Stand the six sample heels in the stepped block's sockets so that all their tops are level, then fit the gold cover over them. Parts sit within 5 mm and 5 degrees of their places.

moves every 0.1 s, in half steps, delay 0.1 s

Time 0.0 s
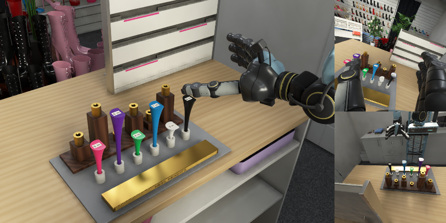C535 R529598439430516570565473571152t500408676i530590678m500590678r470590678e589476361

hold
R496500499498494499500t500503500i500497500m500497500r500497500
R490500499493484496500t500507500i500493500m500493500r500493500
R485500502489478493500t500510500i500490500m500490500r500490500
R481498501491476489500t500510499i500490499m500490499r500490499
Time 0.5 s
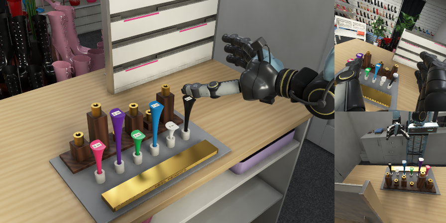C535 R527599439425520563557474578144t500415677i530582679m500582679r470582679e589475359

R475500499489474487500t500509499i500490499m500490499r500490499
R471500498487474486500t500507500i500490500m500490500r500490500
R467500499488474484500t500506500i500490500m500490500r500490500
R465500499489474480500t500507500i500490500m500490500r500490500
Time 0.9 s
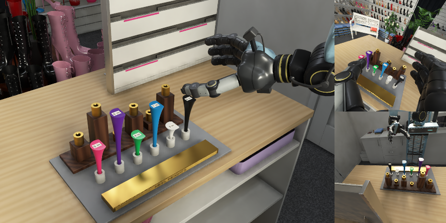C535 R521599439417532546540476589122t500424676i530569678m500569678r470569678e587473356

R461500498489474478500t500507500i500489500m500489500r500489500
R457502497488474476500t500508499i500489500m500489500r500489500
R454502495489474474500t500508499i500489500m500489500r500489500
R452502495491476473500t500509500i500489500m500489500r500489500
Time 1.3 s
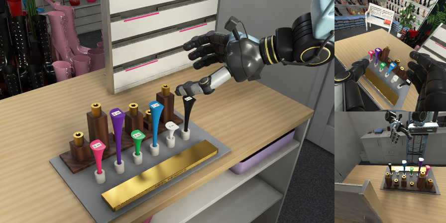C535 R512600438417549527519479596099t500433676i530556678m500556678r470556678e581471354

R452502495493478471500t500509500i500489500m500489500r500489500
R452504493494478469500t500510500i500489500m500489500r500489500
R450504492496478468500t500511500i500495500m500495500r500495500
R450506492499480466500t500510500i500495500m500495500r500495500
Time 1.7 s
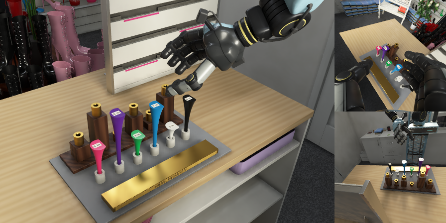C535 R502601436426566512499481598077t500444676i530544678m500544678r470544678e574470352

R450506492501482467500t500510500i500496500m500496500r500496500
R450506492503482468500t500511500i500496500m500496500
R450508494507482469500t500504500
R452512493509484467500t500513498i500492499m500492499r500492499
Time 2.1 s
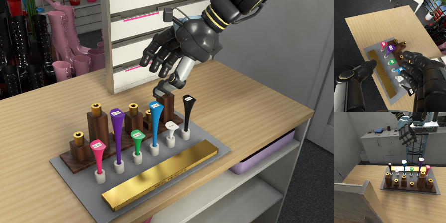C535 R493603435442581505482481597062t500455676i530540678m500540678r470540678e564470351

R453514491510484470500t500502500i500499500m500499500r500499500
R454514494512486470500t500504500i500499500m500499500r500499500
R456516494514486473500t500499501i500503501m500503501r500503501
R460516495515488475500i500502500m500502500r500502500
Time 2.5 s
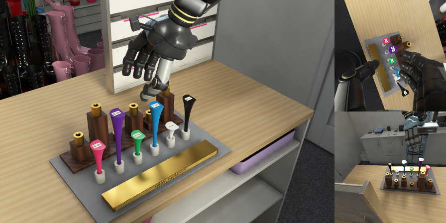C535 R484606434459591507468479592055t500459676i530538678m500538678r470538678e554470350

R464518494517488478500t500499500
R470518496516488480500
R474520497517488482500
R478520498519488484500
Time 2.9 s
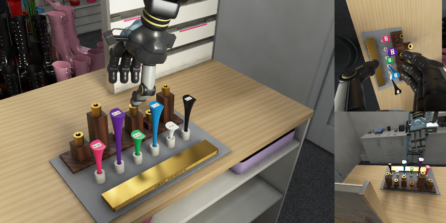C535 R477610433472595514457474586057t500458676i530539678m500539678r470539678e545471349

R482520499518488486500
R485520500518488488500
R491518502517488490500
R493516502517490492500
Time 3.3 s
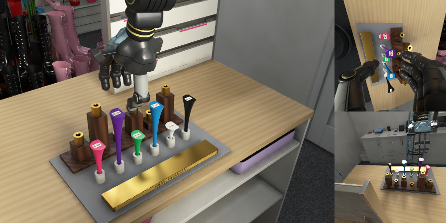C535 R474614433478595524447468579057t500458676i530539678m500539678r470539678e538472347

R496512501514490494500
R496512501512492495500
R498510501
R499506502
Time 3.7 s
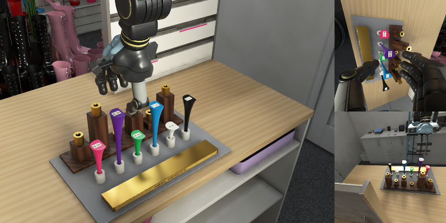C535 R473617434479593530442464573057t500458676i530539678m500539678r470539678e535472345

hold
R502502501
hold
hold
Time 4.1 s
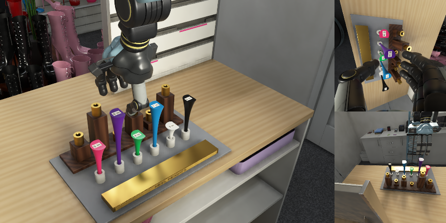C535 R473617434480593530442464573057t500458676i530539678m500539678r470539678e535473346

hold
R495520503500498500500
R490542506
R487558511
R487556511
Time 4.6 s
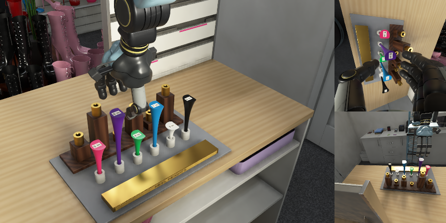C535 R472623435479593530441464572057t500458676i530539678m500539678r470539678e531476350

R491546510
R493534509
R496516505
hold
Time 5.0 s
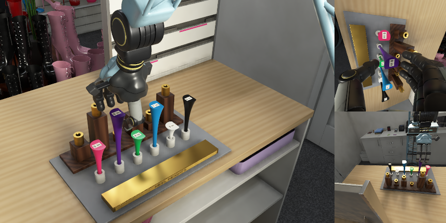C535 R470632437480593529441464573057t500458676i530539678m500539678r470539678e527480355

R500498500
Rt500502500i500499500m500499500r500499500
Rt500505500i500495500m500495500r500495500
Rt500509500i500492500m500492500r500492500
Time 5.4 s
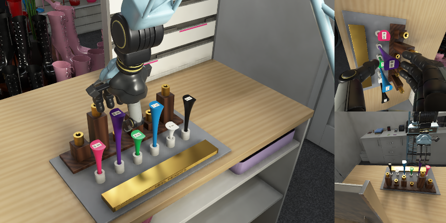C535 R470632437479593530441464572056t500459676i530539678m500539678r470539678e527480355

Rt500511500i500489500m500489500r500489500
Rt500512500i500489500m500489500r500489500
Rt500501500i500500501m500500501r500500501
Rt500502499i500502500m500499499r500502500
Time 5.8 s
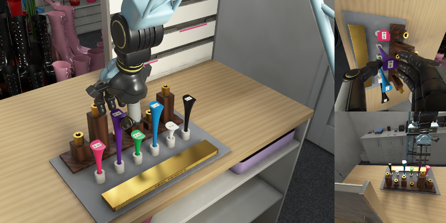C535 R470632437479593530441464572039t500469676i530527678m500531679r470527678e527480355

Rt500504498i500501499m500497498r500501499
Rt500506498m500495498
hold
Rt500507499i500497500m500493499r500497500
hold
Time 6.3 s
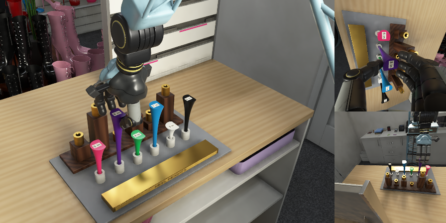C535 R470632437479593530441464572038t500470676i530526677m500532678r470527677e527480355

hold
R500478500i500498500m500491499r500498500
R500456500t500506498m500490498
R501438498t500507498i500498500
R500440500
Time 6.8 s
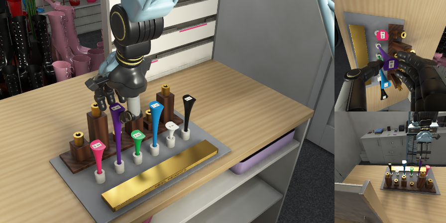C535 R470624437479593530441464572038t500470676i530524677m500532679r470525677e530477352

R493450511
R486464519
R480480536
R480490549
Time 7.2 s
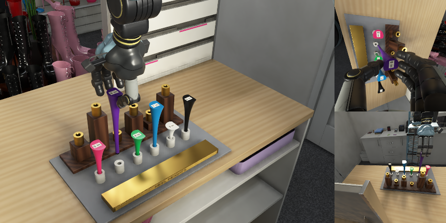C535 R467616441479593530441464572038t500470676i530524677m500532679r470525677e531475350

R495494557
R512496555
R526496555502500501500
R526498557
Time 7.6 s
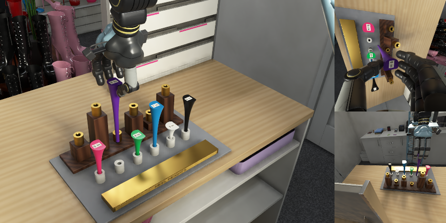C535 R469615452480593530441464572038t500470676i530523677m500532679r470525677e532479357

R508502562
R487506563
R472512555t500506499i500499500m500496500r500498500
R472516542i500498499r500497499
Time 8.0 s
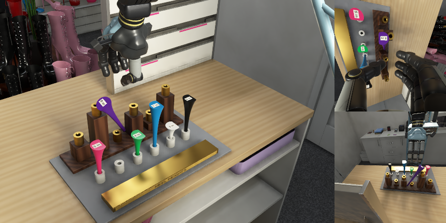C535 R467617465480593530441464572022t500477674i530523677m500523677r470524677e530484365

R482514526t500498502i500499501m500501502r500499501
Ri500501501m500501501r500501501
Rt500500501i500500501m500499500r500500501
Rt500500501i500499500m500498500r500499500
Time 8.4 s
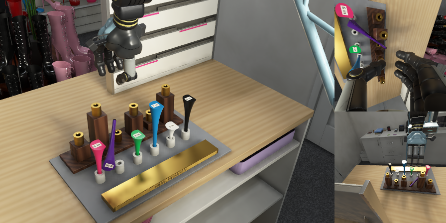C535 R465618468480593530441464572024t500476676i530523678m500523678r470524678e528487368

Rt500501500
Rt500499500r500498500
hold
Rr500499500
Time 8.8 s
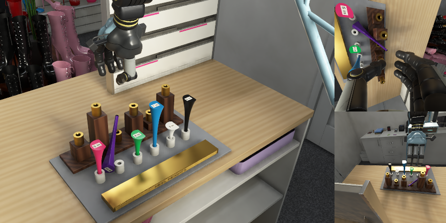C535 R465618468480593530441464572022t500476676i530522678m500522678r470522678e528487367

hold
hold
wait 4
R501492488t500498500i500502500m500502500r500502500
R502484471t500495500i500505500m500506500r500506500
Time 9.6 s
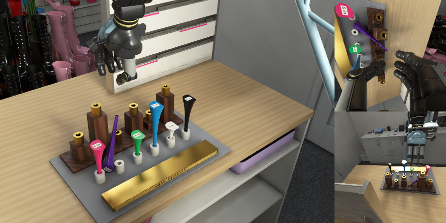C535 R465618467480593530441464572023t500476676i530522678m500522678r470522678e529486367

R498484448t500491500i500508500m500509500r500509500
R493492429t500489500i500510500m500511500r500511500
R488500416t500488500i500511500m500511500r500511500
R488504408t500490500i500510500m500509500r500509500
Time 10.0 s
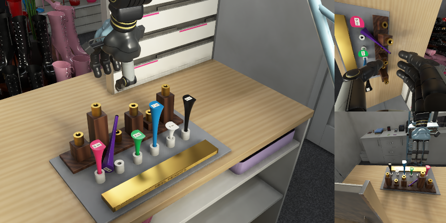C535 R464616454479593531441463572046t500465676i530533678m500534678r470534678e529480358

R489512404
R488522408i500503500
R488538416
R490552425
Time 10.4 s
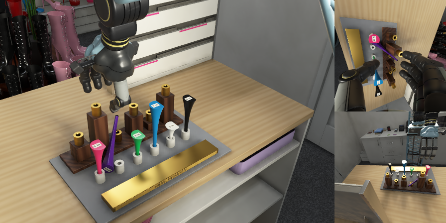C535 R461621435479593531441463572057t500459676i530539678m500539678r470539678e527476348

R494566438
R494572453
R495568472
R496558484
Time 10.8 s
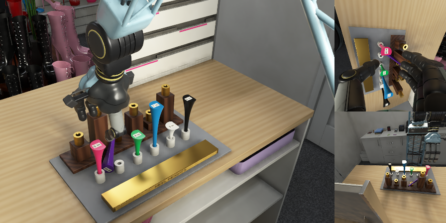C535 R460635425479593530441464572057t500458676i530539678m500539678r470539678e519480348

R498542493
R499528498
hold
hold
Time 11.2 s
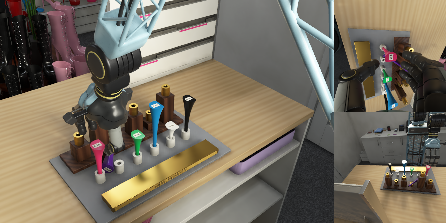C535 R459641424480593530441464572057t500458676i530539678m500539678r470539678e515483351

hold
hold
R500502500
hold
hold
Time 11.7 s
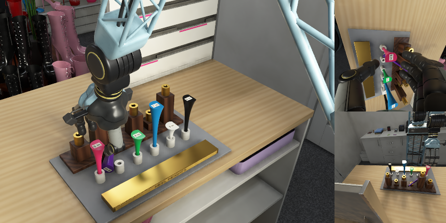C535 R459641424479593530441464572057t500458676i530539678m500539678r470539678e515483351

hold
R497512503
R493528509
R490538512
R490536514
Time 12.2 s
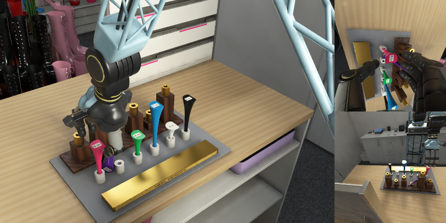C535 R459645425480593530441464572057t500458676i530539678m500539678r470539678e513486354

R493530511
R496522507
R499512504
hold
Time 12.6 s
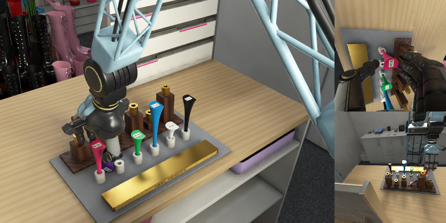C535 R457651427480593530441464572057t500458676i530539678m500539678r470539678e510490357

hold
Rt500503500i500497500m500496500r500497500
Rt500507500i500493500m500493500r500493500
R500500500t500510500i500490500m500490500r500490500
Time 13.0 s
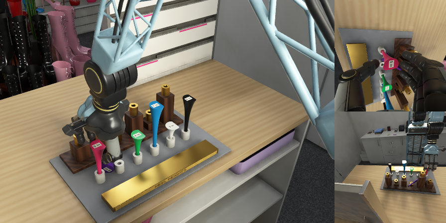C535 R457651427479593530441464572054t500460676i530538678m500537678r470538678e510490357

Rt500512500i500489500m500489500r500489500
Rt500512500i500489500m500488500r500489500
Rt500501500i500500499m500499500r500500499
Rt500502498i500502499m500497498r500502499
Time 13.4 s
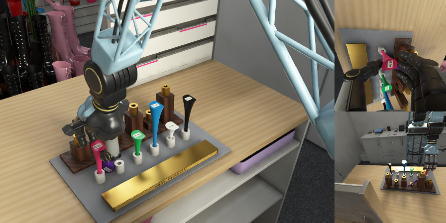C535 R457651427479593530441464572036t500470676i530525678m500529680r470525678e510490357

Rt500504497i500501499m500495497r500501499
Rt500506498
Rt500506499i500497500m500495499r500497500
Ri500498500m500494499r500498500
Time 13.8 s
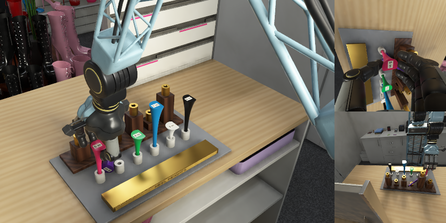C535 R457651427479593530441464572036t500470675i530526677m500530678r470526677e510490357

hold
Rt500506499i500499500m500492498r500499500
R500488500
R500466500i500499500r500499500
R500438500i500499500m500491498r500499500
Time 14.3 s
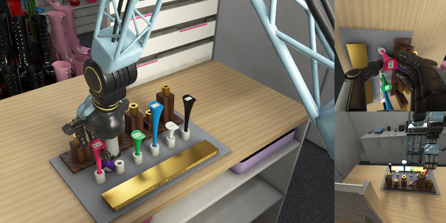C535 R457648427479593530441464572036t500471675i530525677m500530678r470524677e511488356

R500418500
R501404502
R502400507
R508408517
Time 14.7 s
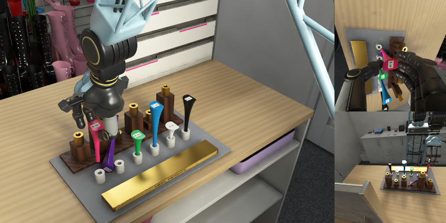C535 R457629428479593530441463572035t500471676i530524677m500530678r470524677e520479347

R512424530
R522446550
R533464569
R544480581
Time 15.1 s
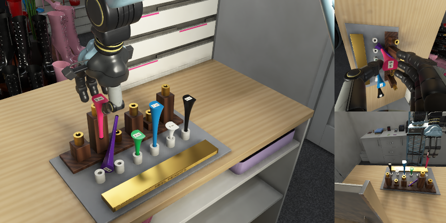C535 R462617437480593530441464572035t500471676i530524677m500530678r470524677e528476348

R555490588
R561494585
R571498582
R566498578
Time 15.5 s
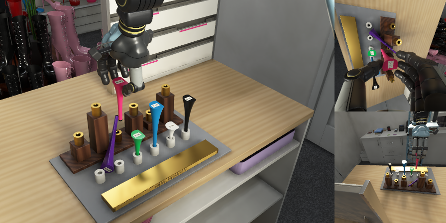C535 R474615454480593530441464572035t500471676i530524677m500530678r470524677e535478358

R556498576
R532500573
R507502572
R486508567
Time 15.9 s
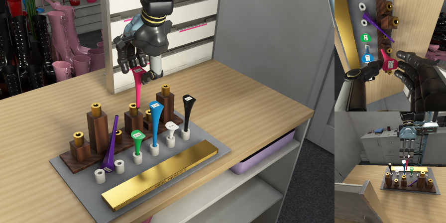C535 R482615470480593530441464572035t500471676i530524677m500530678r470524677e539483367

R474514555
R477516539
R483516522
R491512510
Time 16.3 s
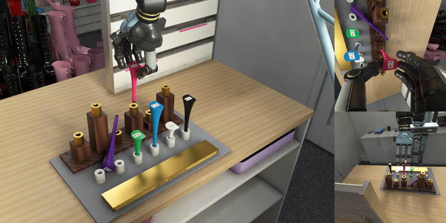C535 R477619479480593530441464572029t500473675i530524677m500525677r470524677e535489374

Rt500505499i500498500m500495499r500498500
hold
hold
Rt500505499i500499500m500494499r500499500
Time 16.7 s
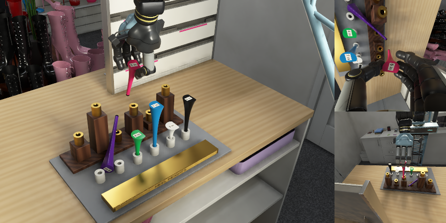C535 R477619479480593530441464572028t500474675i530522677m500526678r470522677e535489374

Ri500499500m500493499r500499500
hold
Ri500499500m500492498r500499500
Ri500499500r500499500
R500500500497498497500t500505499
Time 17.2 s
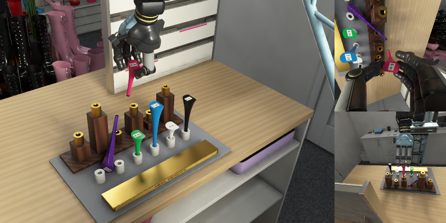C535 R477619479480593530441464572027t500475675i530521677m500526678r470521677e535489374

R500500500491494493500i500499500r500499500
R499500502490490491500
R499502502489488489500
R500504500489488489500
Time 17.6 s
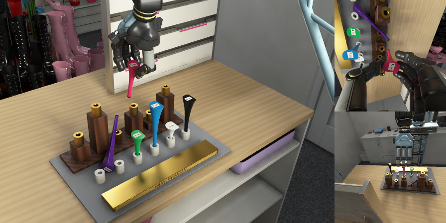C535 R477620479484596523435472570027t500475675i530520677m500526678r470520677e534492377

R498502499489490489500
R498502501489490489500
R498504501489490489500
R498506501488490490500
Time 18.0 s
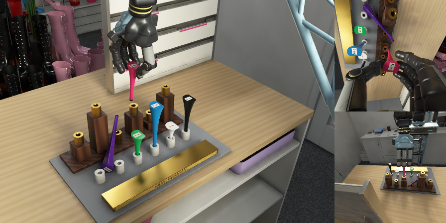C535 R477620479490598514428483567027t500475675i530520677m500526678r470520677e531496381

R498506499488490490500
R498502499490492491500
R498500499
hold
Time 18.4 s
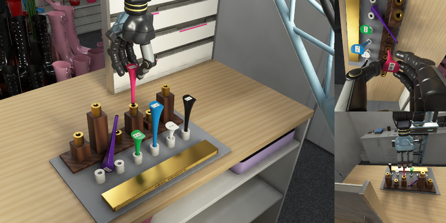C535 R476621479495600507424492564027t500475675i530520677m500526678r470520677e529500384

hold
hold
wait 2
R502500501
R502502501
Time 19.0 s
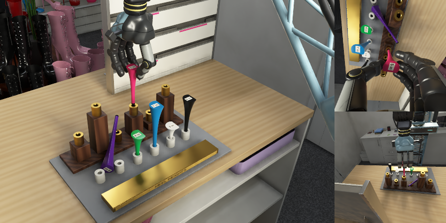C535 R476621479495600507424491564027t500475675i530520677m500526678r470520677e529500384

R502506501m500491498
R500508500
R500510500
R500510500
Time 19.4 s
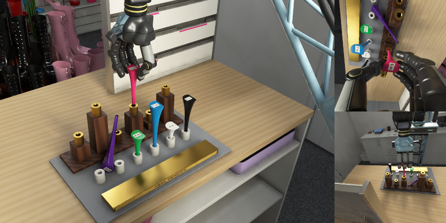C535 R477622479495600507424491564027t500475675i530520677m500525679r470520677e529500384

R502512501
R502512499
R501512498
R500510500
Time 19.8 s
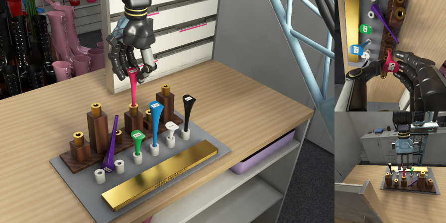C535 R477625479495600507424491564027t500475675i530520677m500525679r470520677e529501385

R500510500
R500512500
R501512498
R501512498
